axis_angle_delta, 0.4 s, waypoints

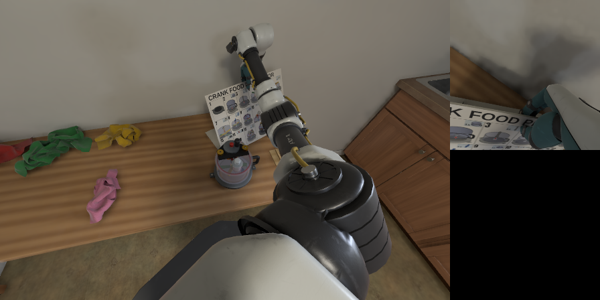R 492 -603 247, -21 13 -97, 82 -52 -25, 0, tips 8 41 122, 23 49 124, 6 54 126, -10 43 56, -22 41 51. Base. Head -43 53. Camera 47 -57 690, 44 -41 -80, -68 -73 0

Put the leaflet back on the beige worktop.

position: 0.3 -0.3 -0.2; rotation: -0.70 -0.71 0.07 0.3; gripper: 0.0; thumb: 1.1 2.5 -1.1; index: -0.1 -0.6 -0.3; middle: -0.2 -1.4 -0.8; ring: 0.0 0.0 0.0; little: 0.1 -0.1 0.1
base: 0.0 0.0 0.0
head: 0.2 0.0
